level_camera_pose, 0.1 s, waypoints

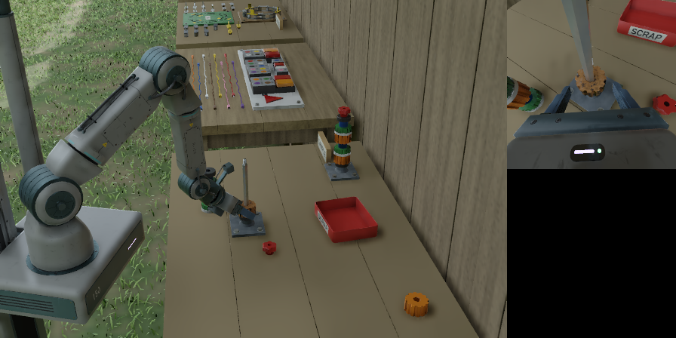R -62 941 1561, 53 69 50, 68 1 -74, 80. Base. Camera 1006, -1 46 89, 100 3 0
R484735640553569550568501426080 B500500500

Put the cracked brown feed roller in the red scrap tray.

R489736645553569549568500426080
